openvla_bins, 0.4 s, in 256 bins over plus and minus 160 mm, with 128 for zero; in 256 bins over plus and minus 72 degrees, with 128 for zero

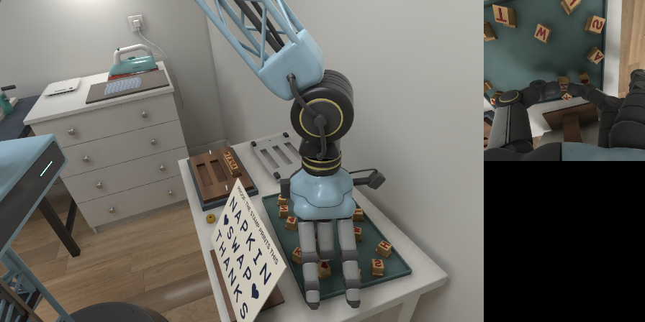R 144 155 561, 11 84 54, -3 54 -84, 11, tips 0 -19 158, 30 119 162, 0 15 160, -30 119 162. Base. Camera 502, -12 -82 -57

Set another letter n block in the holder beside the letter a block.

111 93 131 124 111 115 0 128 130 127 128 122 132 128 124 127 128 123 132 128 128 128
